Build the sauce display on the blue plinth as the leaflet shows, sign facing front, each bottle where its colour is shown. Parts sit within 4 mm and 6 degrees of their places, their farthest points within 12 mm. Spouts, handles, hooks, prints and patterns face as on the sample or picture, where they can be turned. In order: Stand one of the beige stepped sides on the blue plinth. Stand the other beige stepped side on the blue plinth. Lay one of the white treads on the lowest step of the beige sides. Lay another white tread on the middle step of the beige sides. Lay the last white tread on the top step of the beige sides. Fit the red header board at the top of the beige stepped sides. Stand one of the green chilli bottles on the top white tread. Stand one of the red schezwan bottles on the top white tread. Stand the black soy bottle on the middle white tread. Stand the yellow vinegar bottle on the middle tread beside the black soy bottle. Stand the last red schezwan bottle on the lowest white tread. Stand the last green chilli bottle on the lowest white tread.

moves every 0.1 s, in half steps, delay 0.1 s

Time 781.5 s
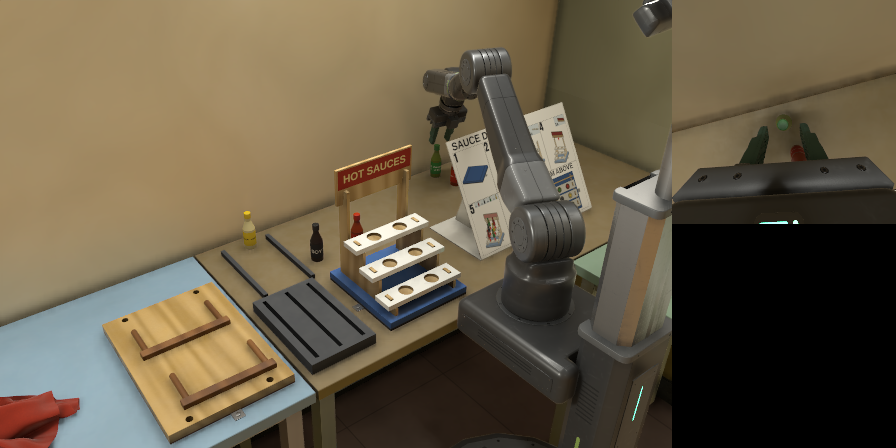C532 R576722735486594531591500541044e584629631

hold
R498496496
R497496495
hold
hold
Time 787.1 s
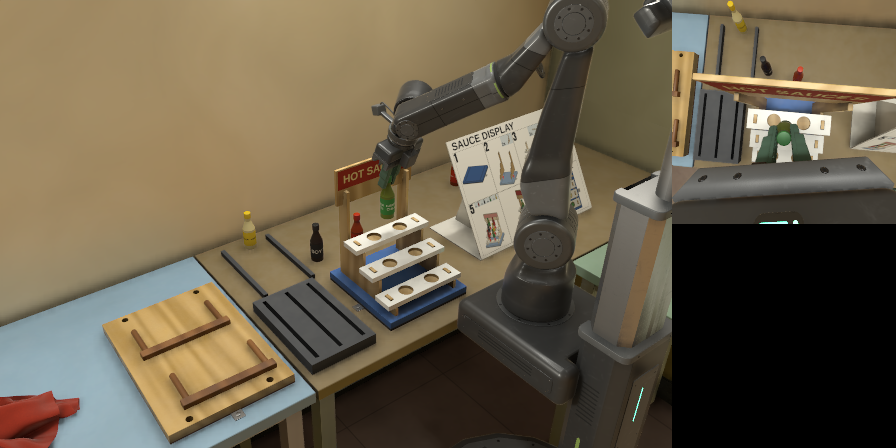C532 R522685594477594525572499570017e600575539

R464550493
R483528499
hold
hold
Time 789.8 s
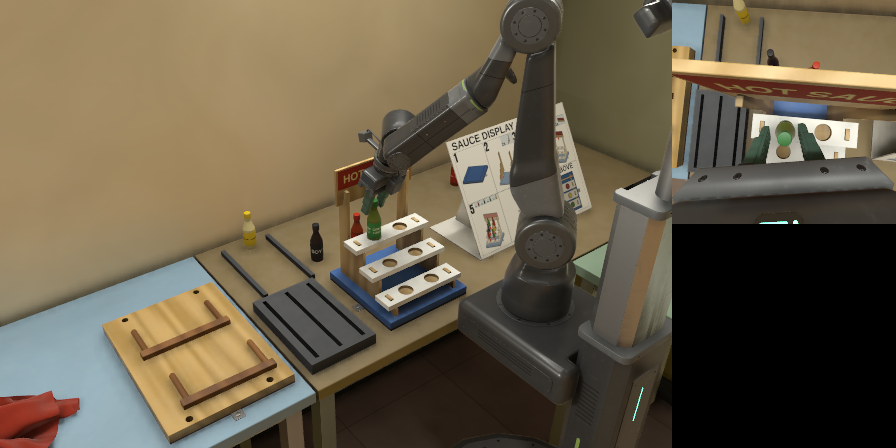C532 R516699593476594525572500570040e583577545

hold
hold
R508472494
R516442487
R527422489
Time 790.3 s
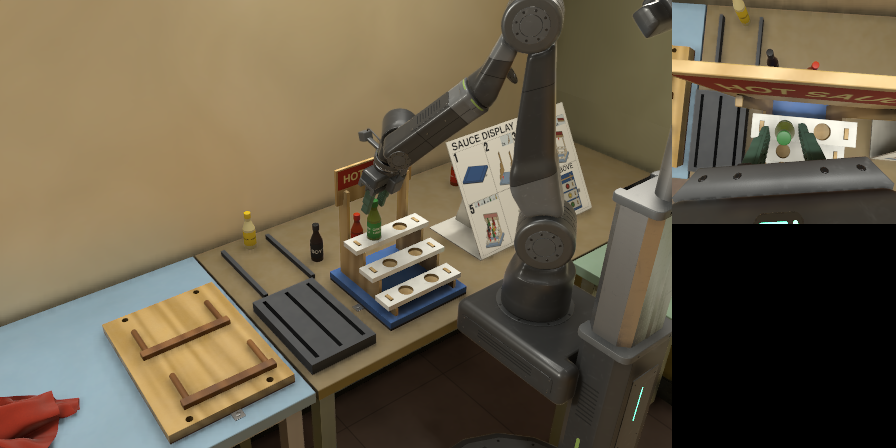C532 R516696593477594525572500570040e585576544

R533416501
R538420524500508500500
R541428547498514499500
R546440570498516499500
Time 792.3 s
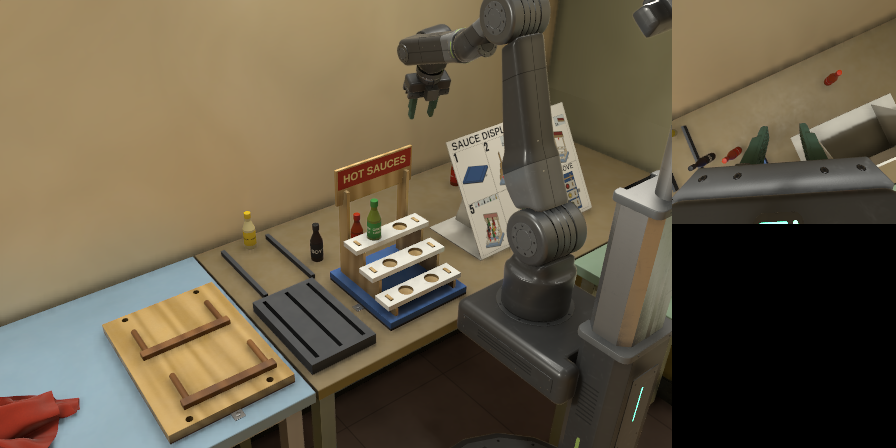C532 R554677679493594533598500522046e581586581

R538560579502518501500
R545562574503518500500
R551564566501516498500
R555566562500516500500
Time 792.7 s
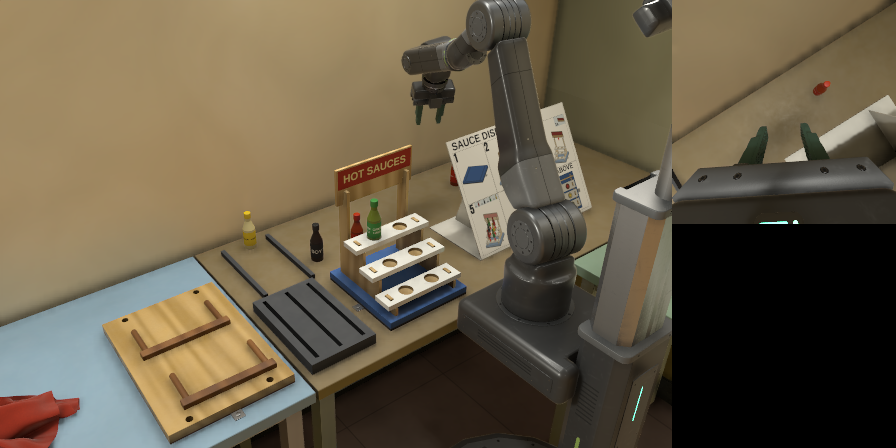C532 R563691697497594533600500509046e579595598

R559566557502516501500
R562568554503514500500
R563568550501510498500
R561568546500506500500
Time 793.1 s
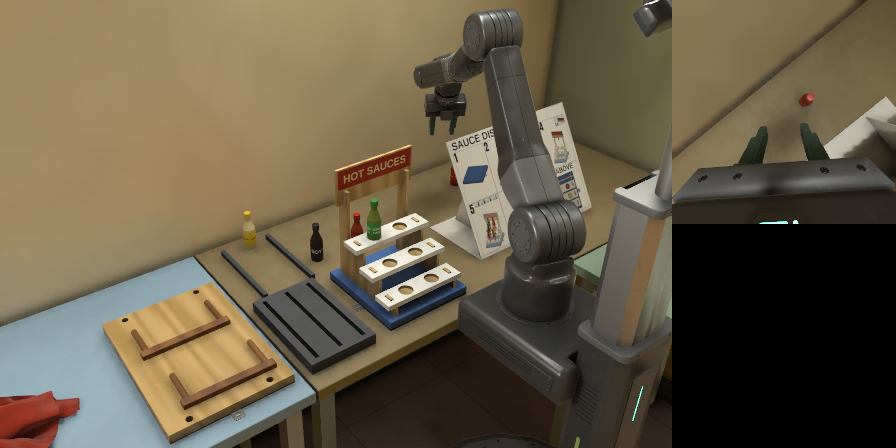C532 R574704708500594534600500499046e581603608

R558566543
R546558533
R530544523
R515522510
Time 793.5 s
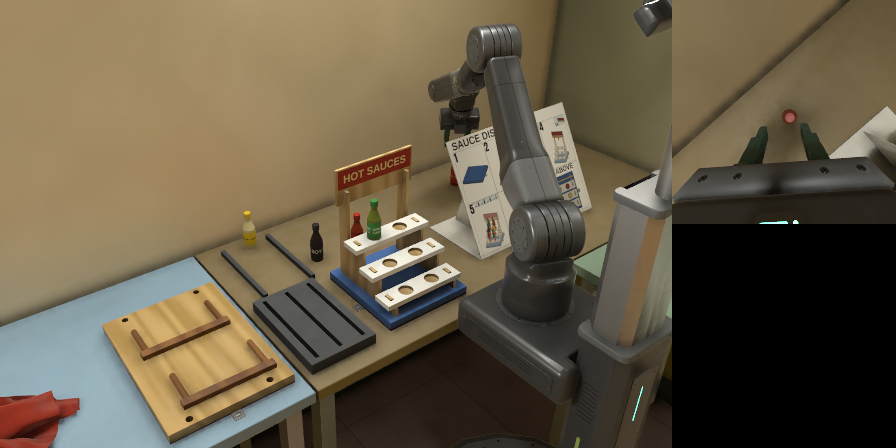C532 R586719718501594533600500496046e585613620

hold
hold
hold
hold
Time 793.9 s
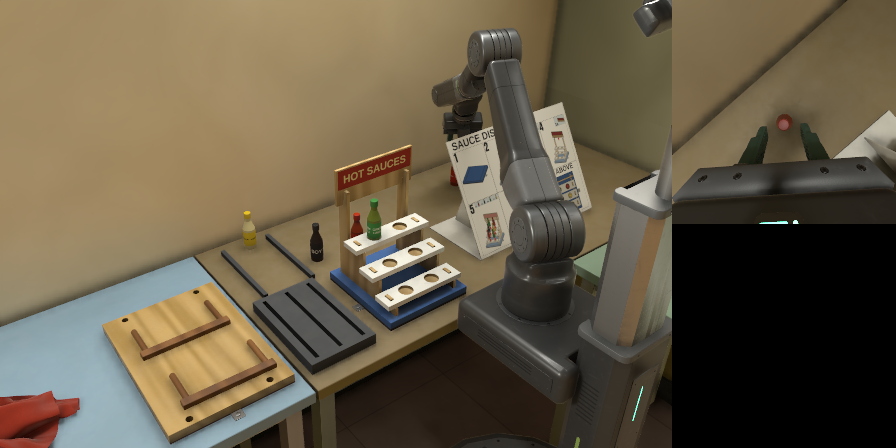C532 R588722719501594534600500496046e586616622

hold
R498498496
R498496493
hold
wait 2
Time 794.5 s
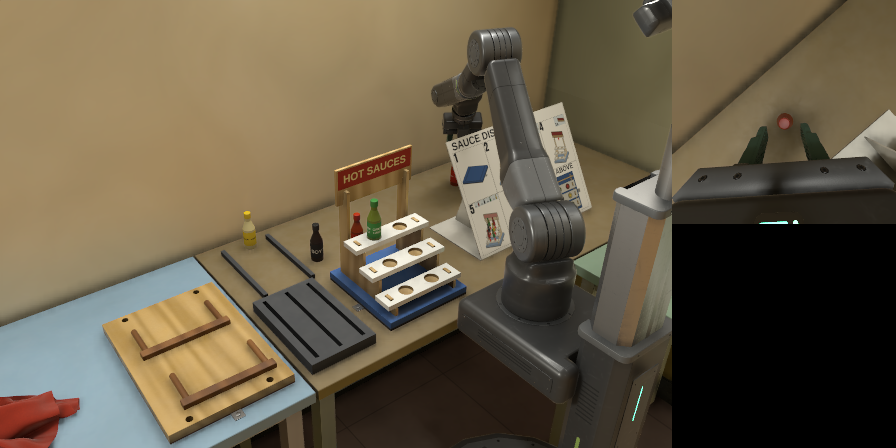C532 R588722719501594534600500496046e586615622

R499524507501498498500
R500546516501496498484
R500550516500494500500
R500536513
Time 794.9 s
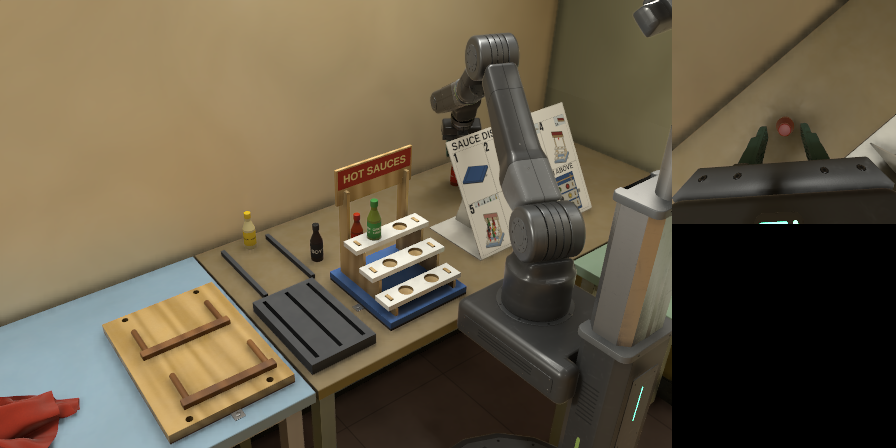C532 R588730722501594534600500499036e586621626

R501518506
hold
hold
R498496496500500500470
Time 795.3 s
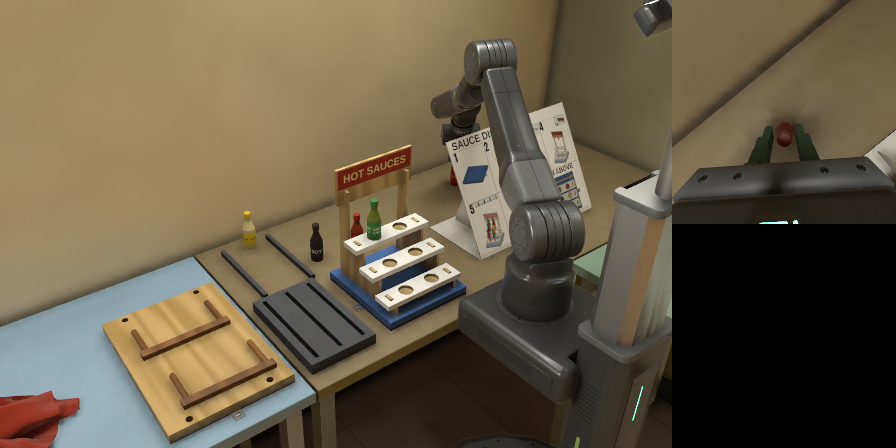C532 R588732723500594534600500499030e586623627

hold
hold
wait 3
R497466495
R493432489502498501500
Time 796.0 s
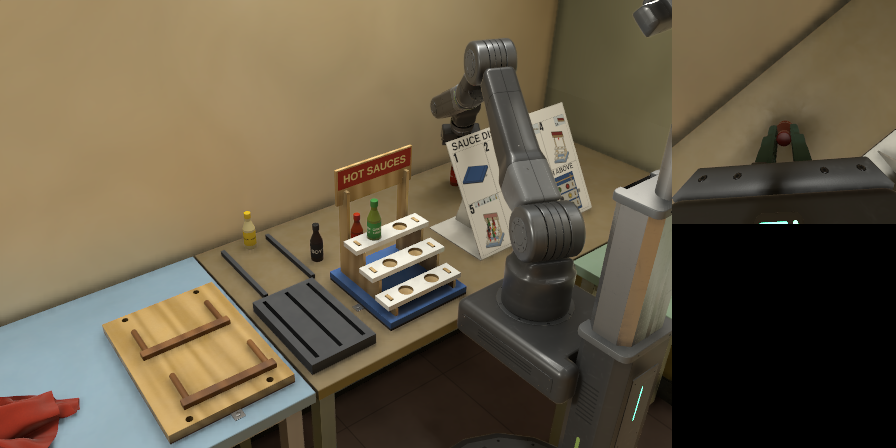C532 R588732723500594534600500499017e585623627

R488406477
R483400467500498500500
R476398460
R473400454
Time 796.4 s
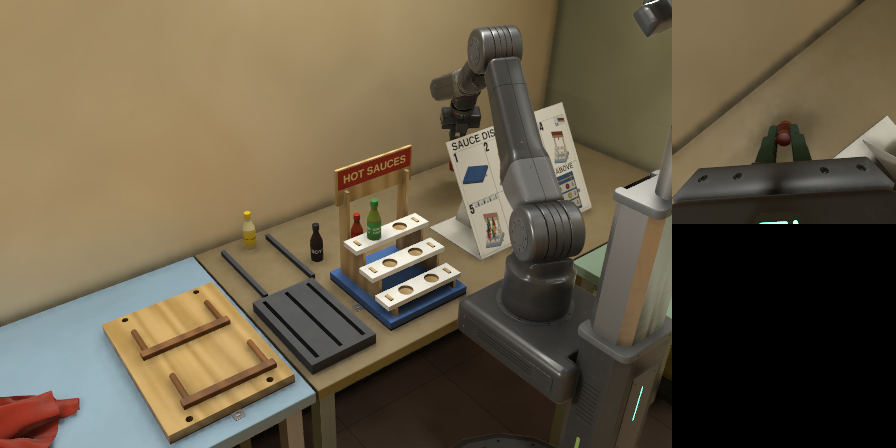C532 R586715719499594534600500501017e586612619

R470404449
R468406445500498500500
R469408440
R470410436500498500500
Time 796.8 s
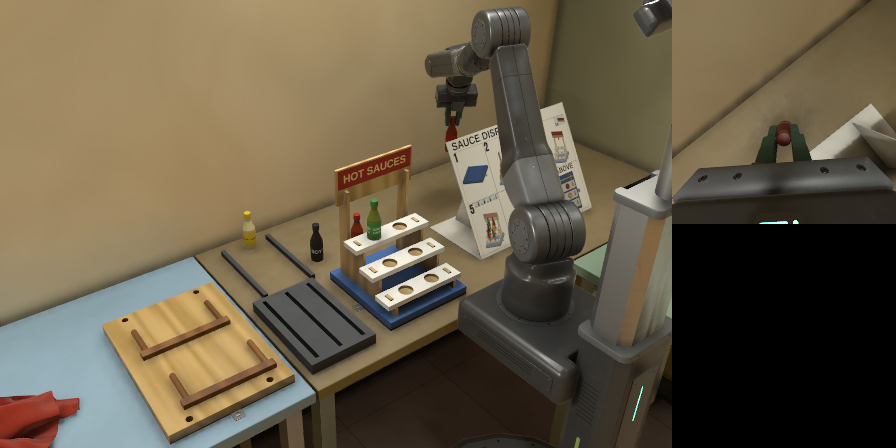C532 R579691707499594534600500502017e585596600

R470414433
R470416430498498499500
R472418427
R473422423500498500500
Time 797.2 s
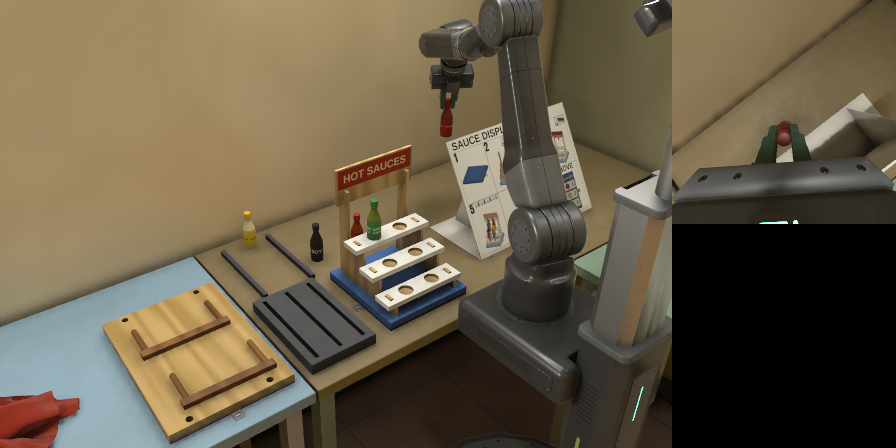C532 R573675694499594534600500503017e585588588

R475428417
R479432412
R483440408499498502500
R484450403
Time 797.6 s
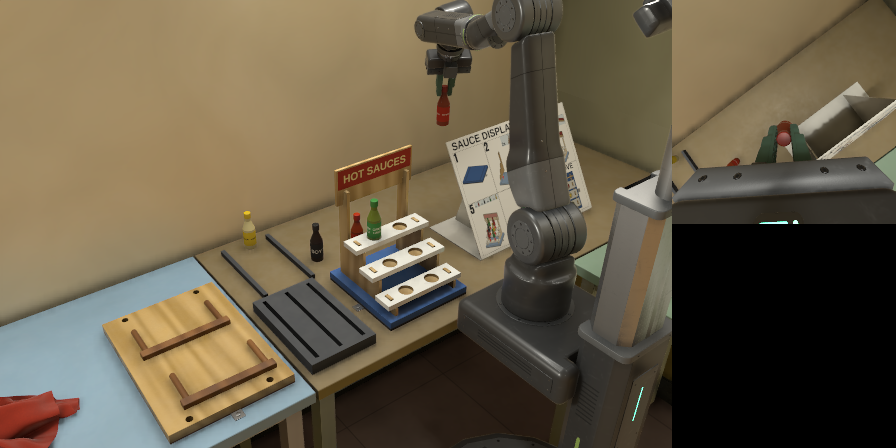C532 R568659677499594534600500504017e588580570

R485464396
R487478390498498499500
R486496389
R482512394
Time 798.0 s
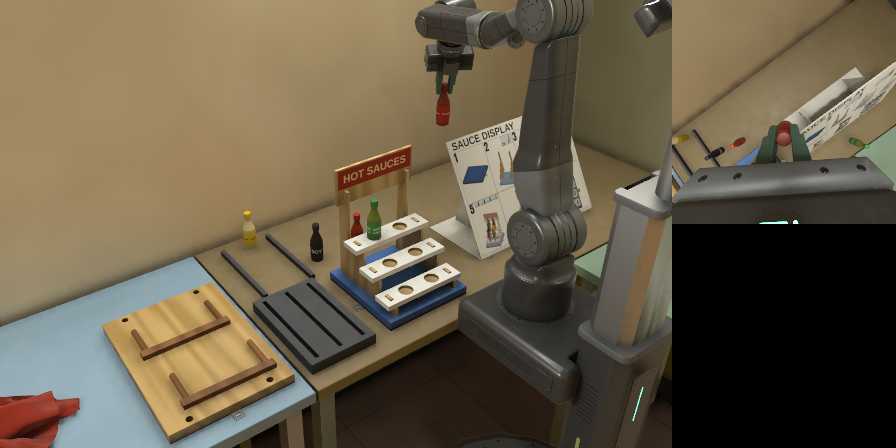C532 R564652655498594534600500505017e595575550

R475528399500498500500
R468540403
R463550410499498502500
R458558416
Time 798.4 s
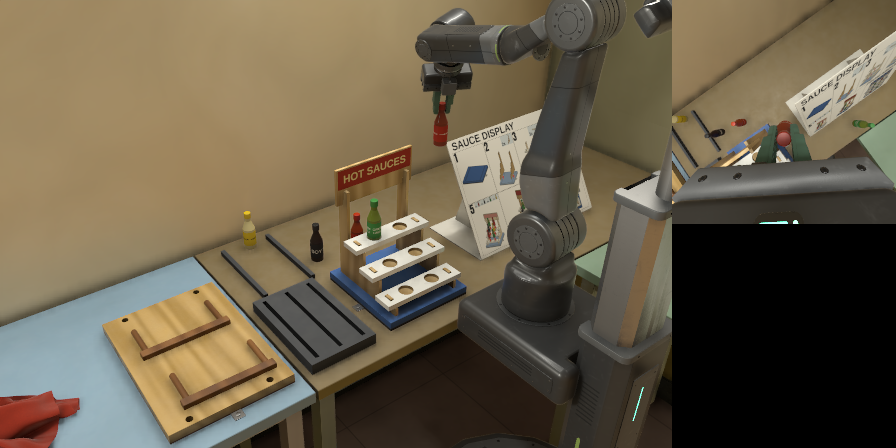C532 R559657632499594535600499506017e604575536

R452564423
R450568429
R447572435
R445574441
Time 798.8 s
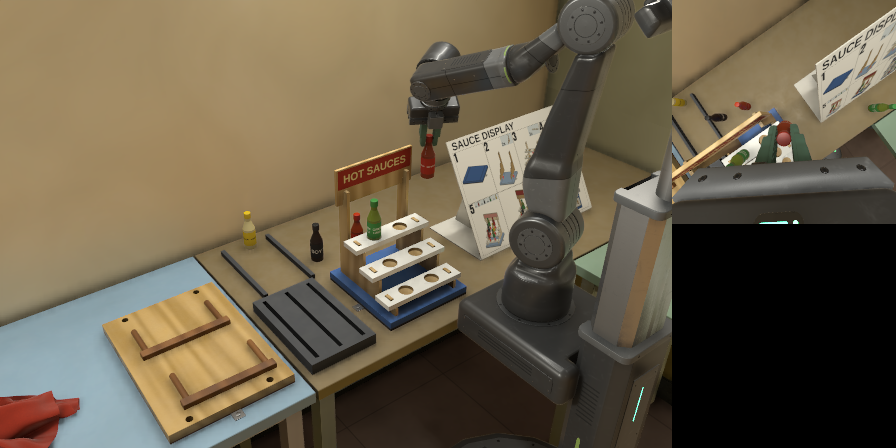C532 R549671615498594534600499506017e607575535

R442578451
R444578464
R456568481
R467550496
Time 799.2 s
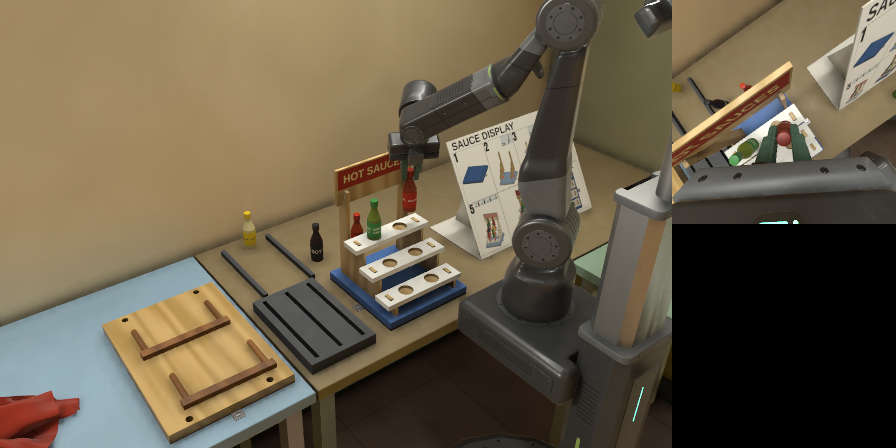C532 R537687605498594534600500507017e596575542

R482528503
hold
hold
hold
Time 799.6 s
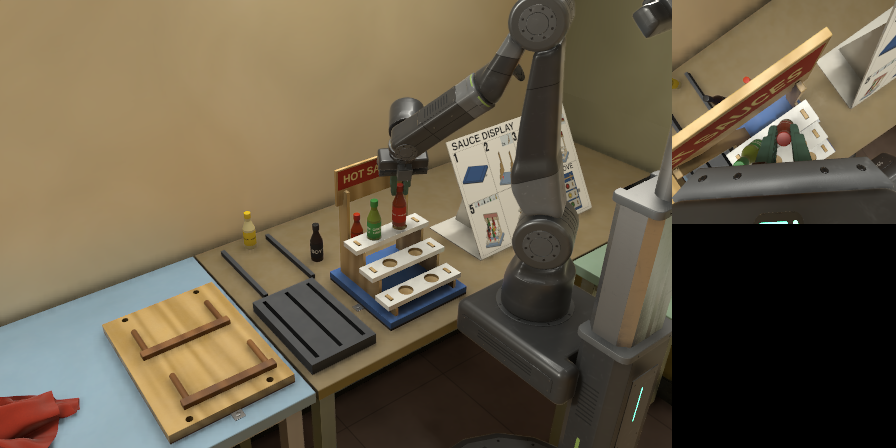C532 R533694604498594534600500507017e588576545

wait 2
R502500501
R503500503
R503500503
hold
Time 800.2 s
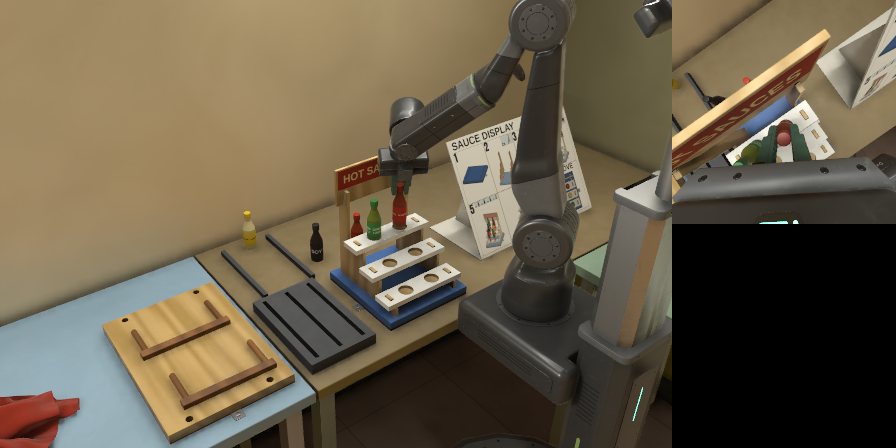C532 R533694605498594534600500507017e587576545

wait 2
R502504501
R502508501
R502510501
R501510498
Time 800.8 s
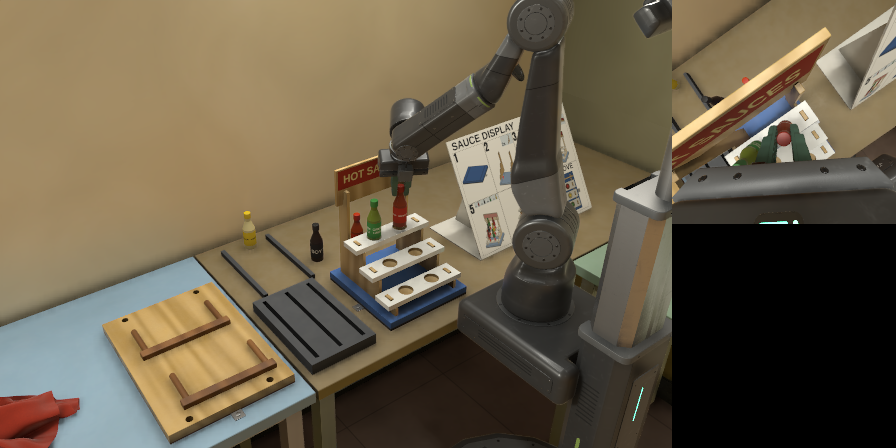C532 R533695605498594534600500507017e587576546

R501508498
R501508498
R502508501
R502508501
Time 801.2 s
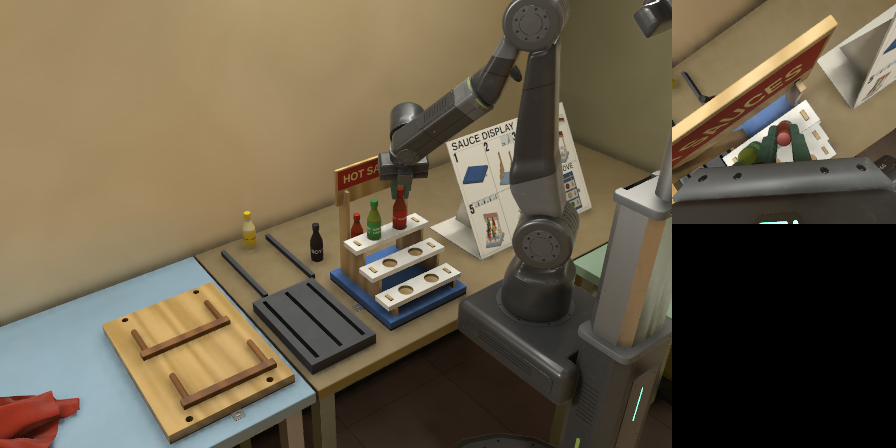C532 R533698605498594534600500507017e584576547

hold
R501502498
hold
hold
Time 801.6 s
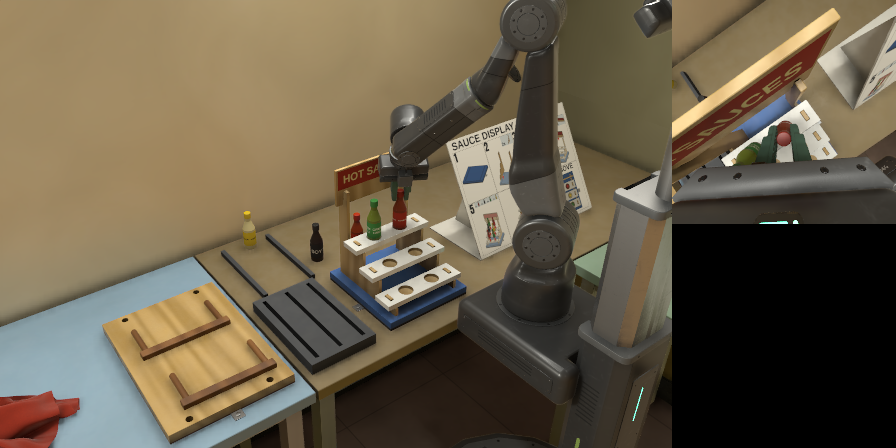C532 R533698605498594534600500507017e584576547

R503502500500500500522
hold
hold
R500500500
hold
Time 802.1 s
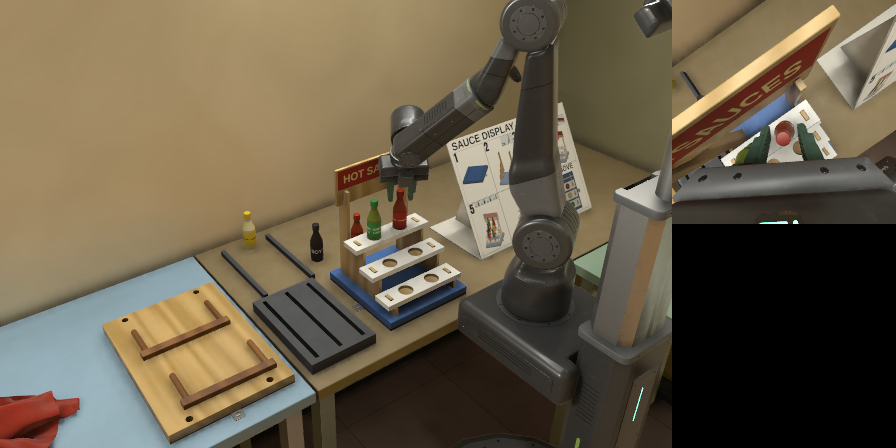C532 R533699605498594534600500507039e584577547

hold
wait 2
R502472491
R501446480
R496440468
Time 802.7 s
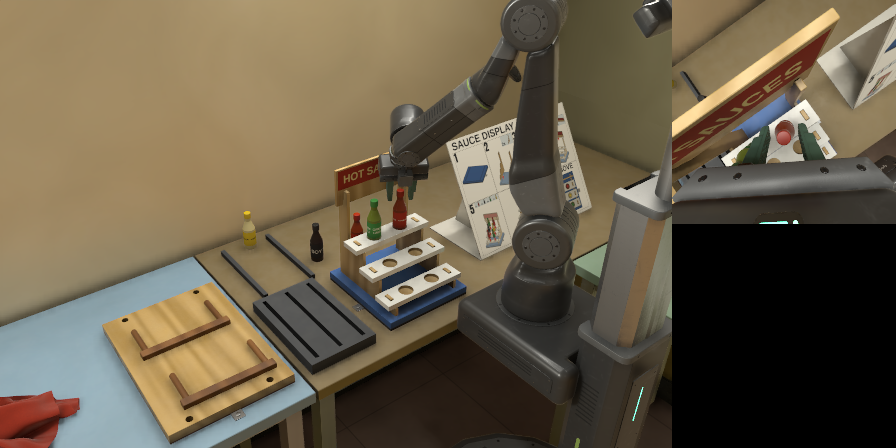C532 R533697604498594534600500507039e586576546

R485450462
R463466451
R444482443500500500503
R426500441501502498500
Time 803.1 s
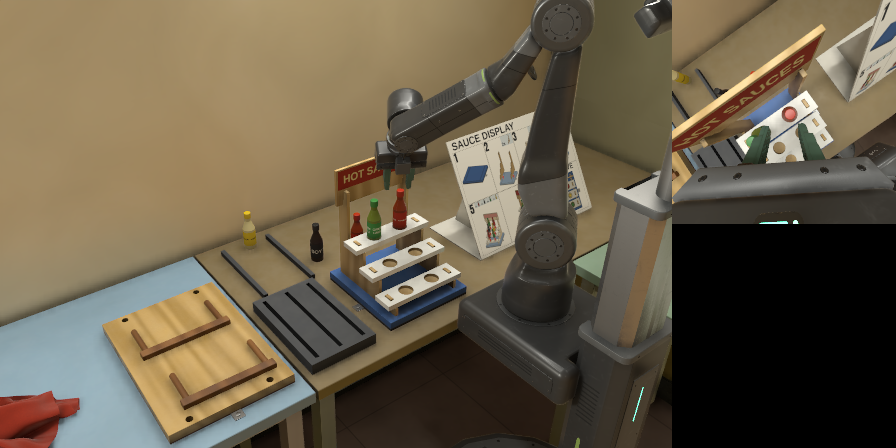C532 R529686596497594534600500507039e594575541

R415516445501508498500
R408528457506518499500
R407534472510524501500
R407540487511528499500
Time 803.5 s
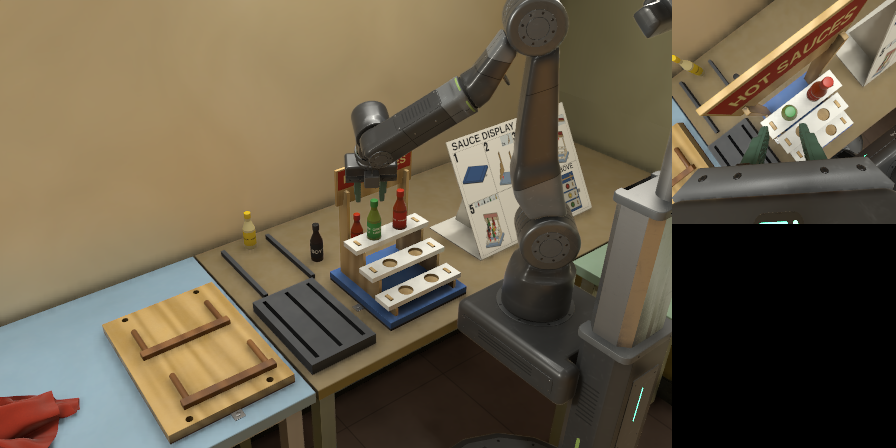C532 R509689583502592538600499497042e573579541

R408544504511530499503
R411548519511528499500
R417550535511526499500
R427552551510522501500
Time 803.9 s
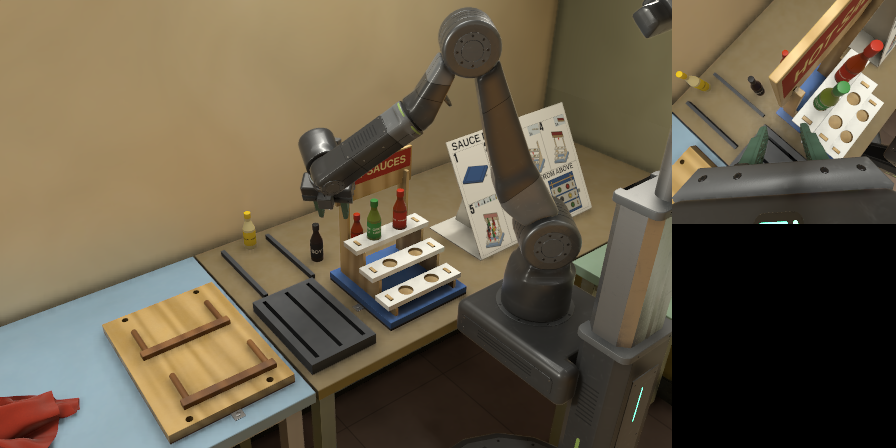C532 R491698584511589544598498478045e553587541

R439552564507516501500
R460552576504508501500
R480552587
R500548591
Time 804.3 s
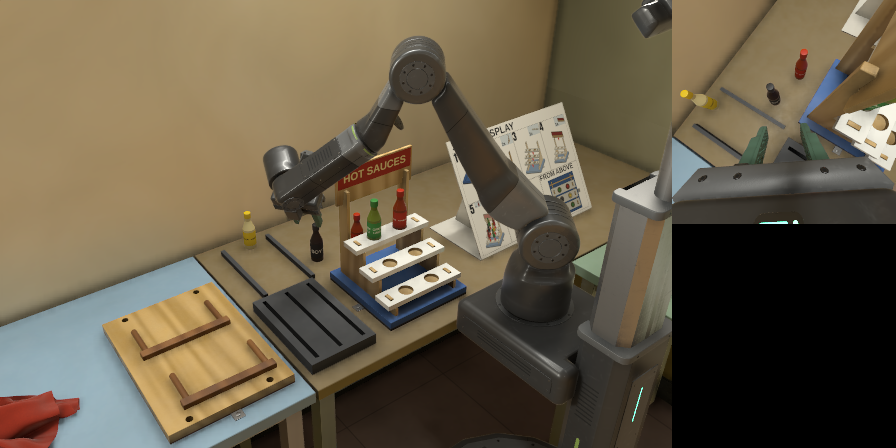C532 R477710597518587547594499466045e533600547

R514544587
R518538569
R516532550
R511518525
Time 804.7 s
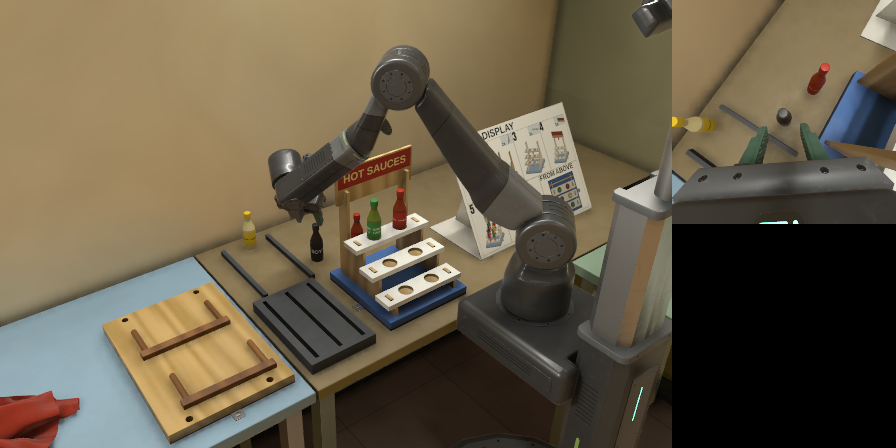C532 R478720615518587547594499466045e528606558

hold
hold
hold
R503498500
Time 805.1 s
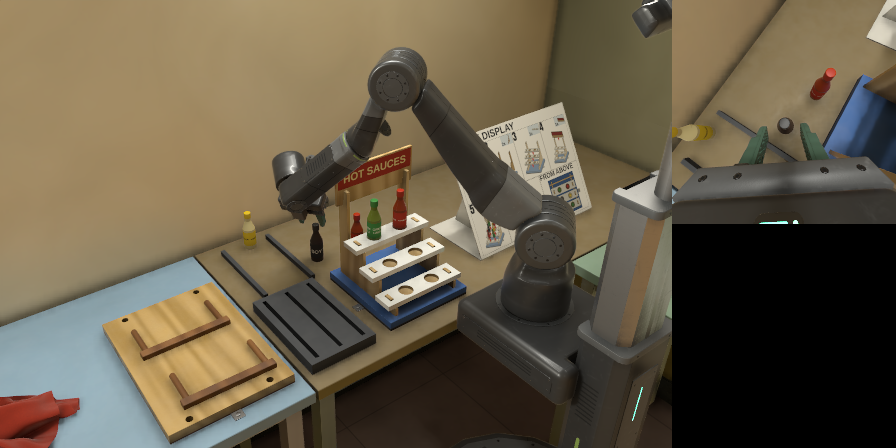C532 R479722619517587547594500466045e527608561

hold
R504498498
hold
R504498498
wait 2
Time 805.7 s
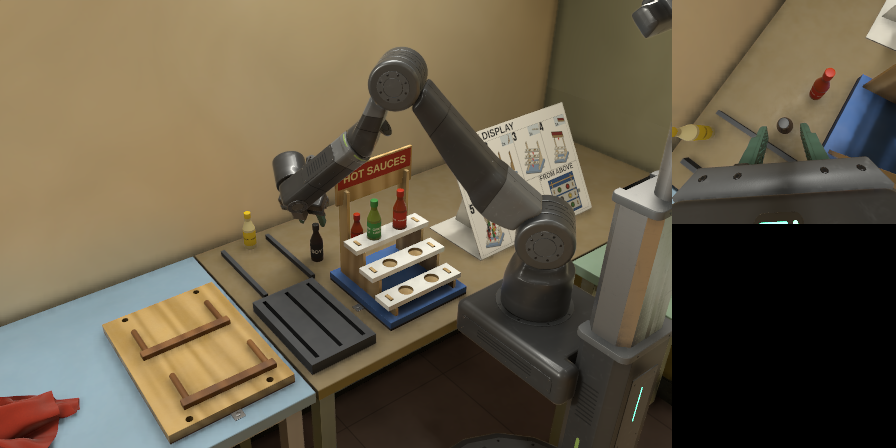C532 R480722618517587547594500466045e527608560

R507520514
R511540525500500500484
R512546526
R510534519
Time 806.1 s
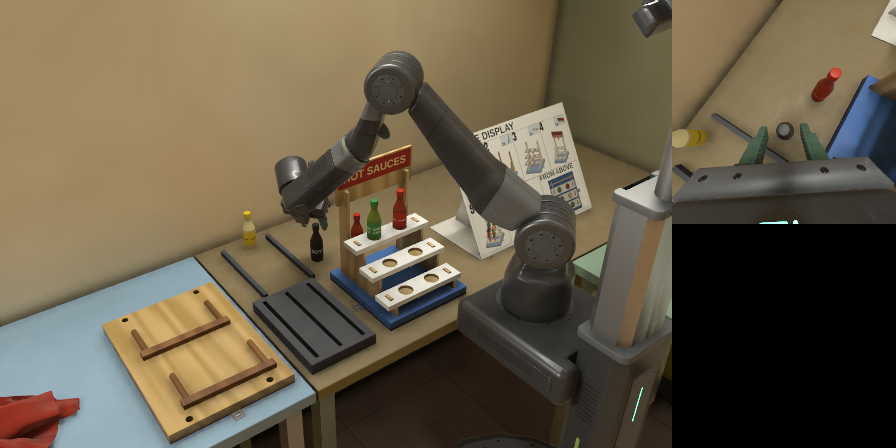C532 R481729622517587547594499466038e525611564

R508518509
hold
R503498500
R502498501500500500471
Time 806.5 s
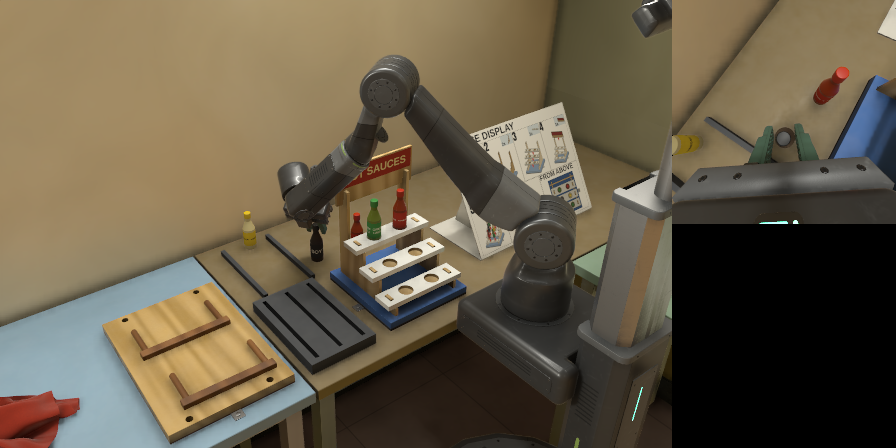C532 R482732624517587547594500466029e524613565

hold
R503498500
hold
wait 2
R499476492
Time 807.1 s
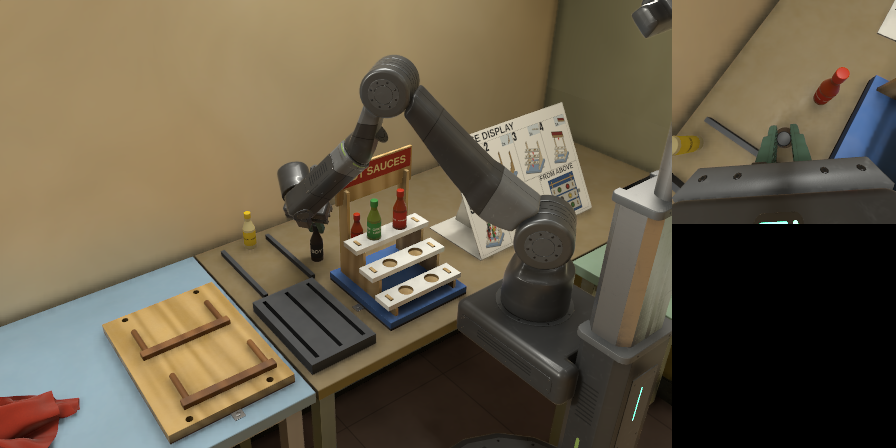C532 R481732624518587547594499466017e524613565

R495452481
R486440457
R480442436
R481446419
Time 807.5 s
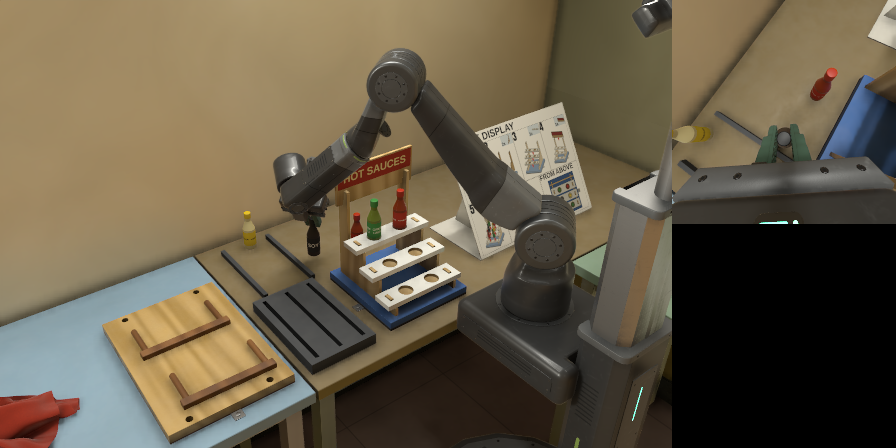C532 R478721615517587547594499466017e528607558

R487452409
R500460403
R513464404500498500500
R527468405500488500500
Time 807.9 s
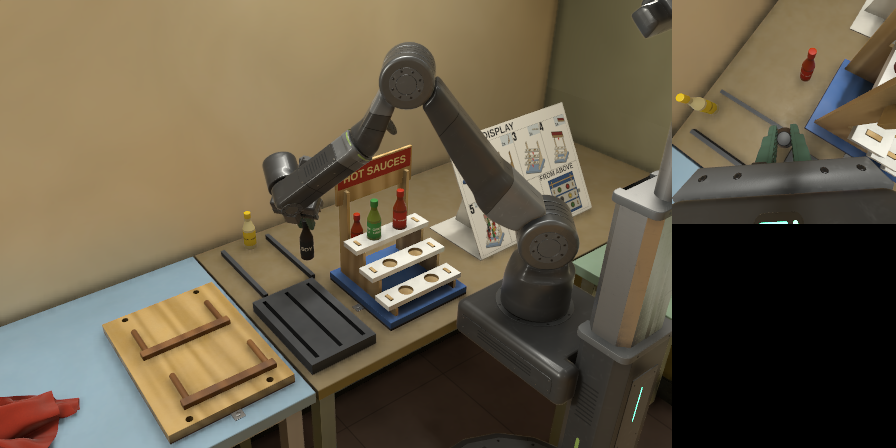C532 R477713598517586547594500466017e531602549

R537472409499476502500
R552474416499470502500
R564474423500468500500
R574474436500466500500
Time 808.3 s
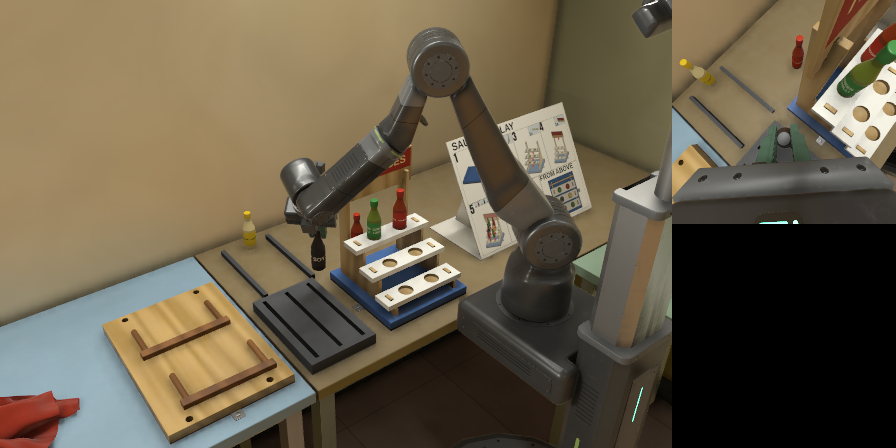C532 R486707578508586550599500484017e542593539

R583476450498466499500
R594476472498466499500
R597478493500466500500
R598480514500470500500
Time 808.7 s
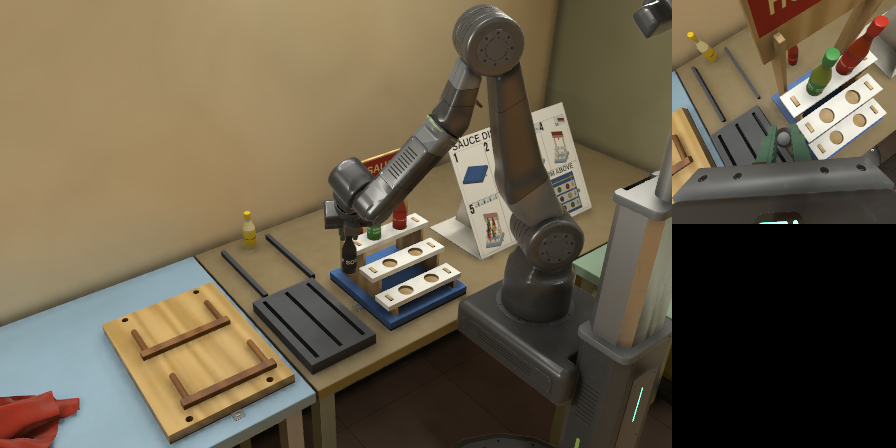C532 R507701569493586550599500513017e568580535

R592486530498476499500
R578498541498488499500
R559508544
R532520540
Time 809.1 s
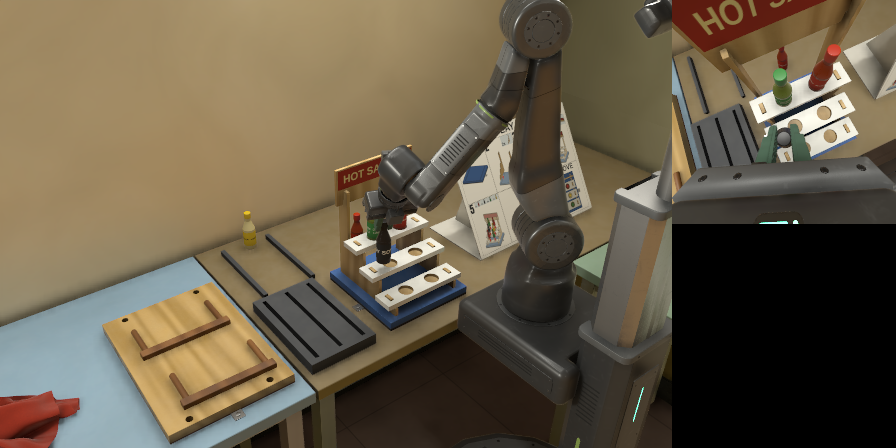C532 R522700576488587548597500524017e582577538

R513524531
R503518518
hold
hold
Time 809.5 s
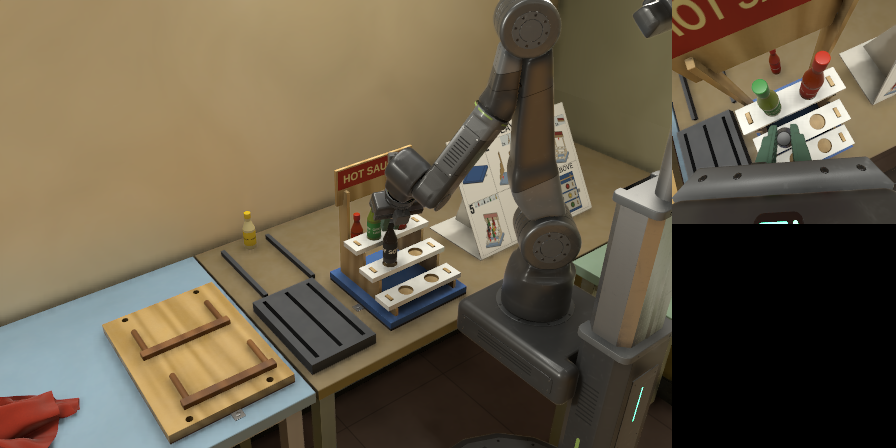C532 R525704581488587548597500524017e579577540

hold
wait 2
R499500502
hold
hold
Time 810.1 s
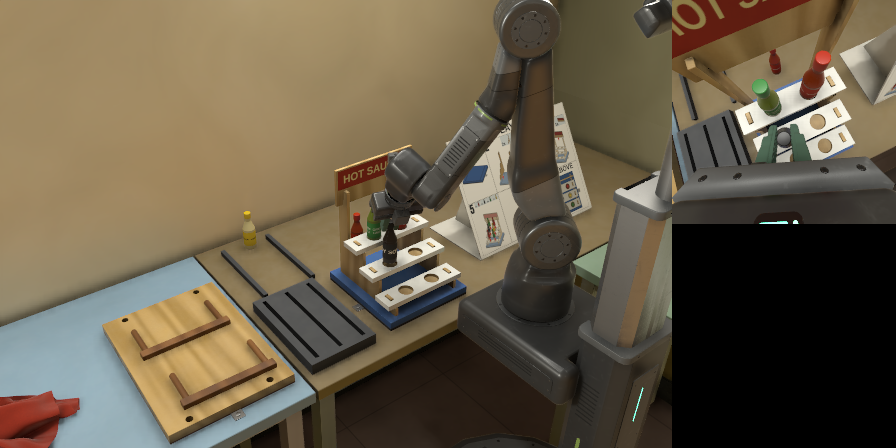C532 R525705581488587548597500524017e579577540

hold
R503502500502498501500
R503506500
R502508501501500498500
R502508501
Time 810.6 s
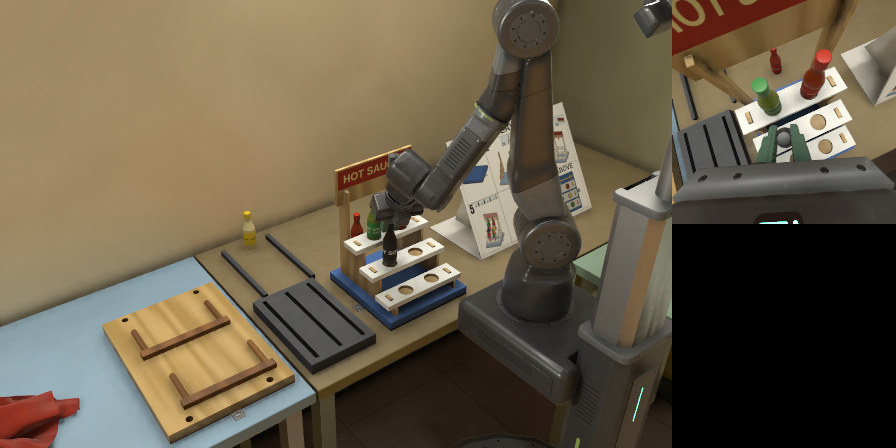C532 R525706581488586549597500525017e577578541

R500510500500500500500
R502510501
R502508501
R502508501
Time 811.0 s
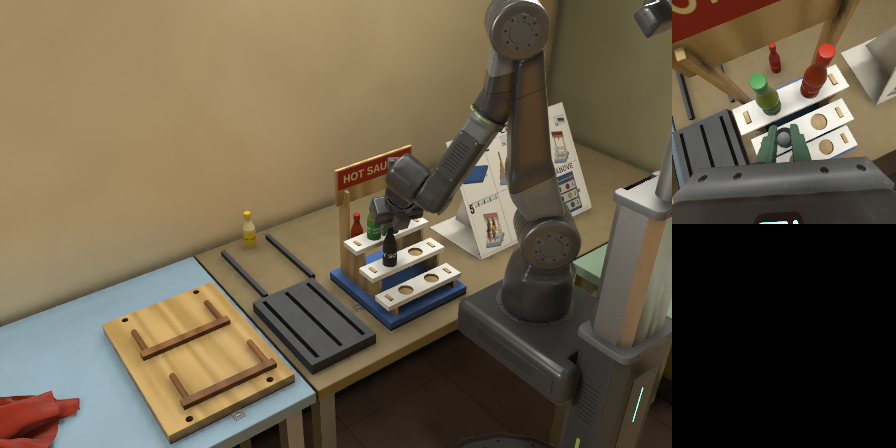C532 R525708582488586549597499525017e575578541

R501506498
hold
hold
R502502501
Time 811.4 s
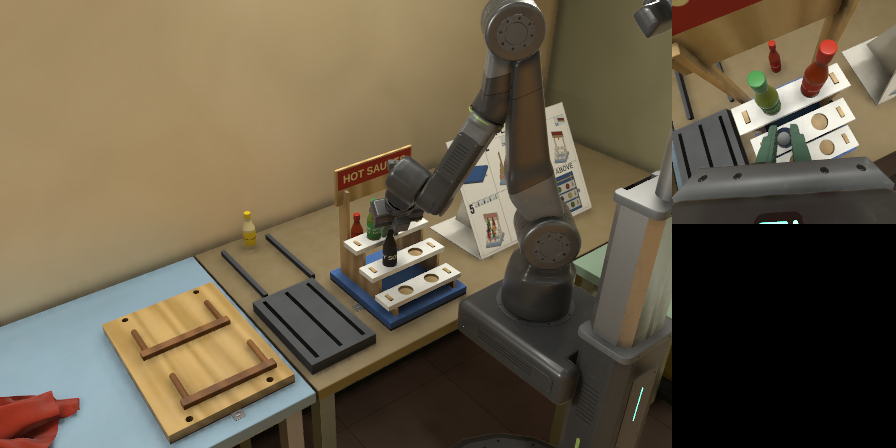C532 R525709581488586549597500525017e574578541

hold
R500498500
hold
hold
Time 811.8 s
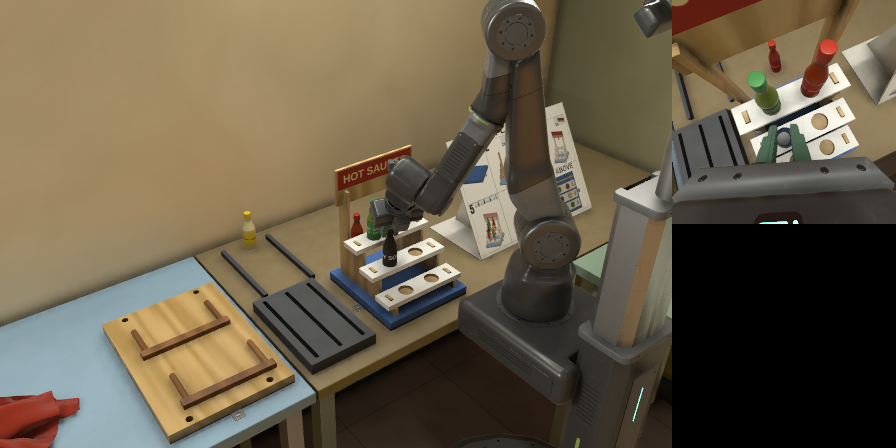C532 R525708581488586549597500525017e574578541

hold
R503500500500500500523
hold
R502500501
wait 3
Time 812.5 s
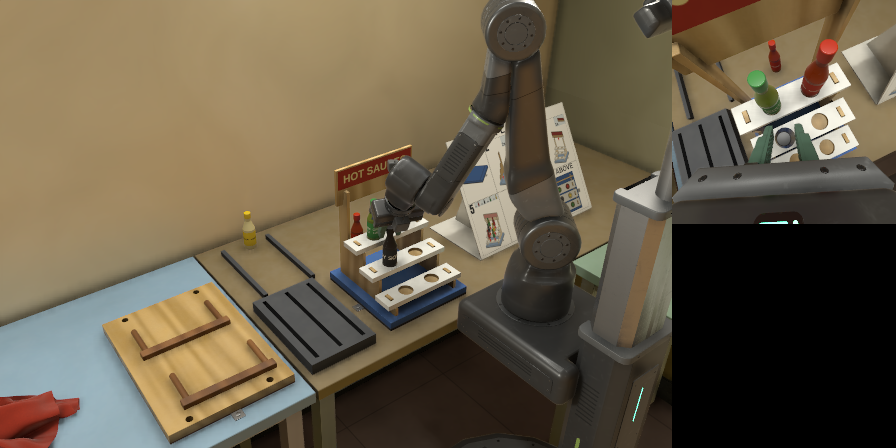C532 R525709581488586549597499525040e574578541

hold
hold
R505476488
R506452474
R500444469
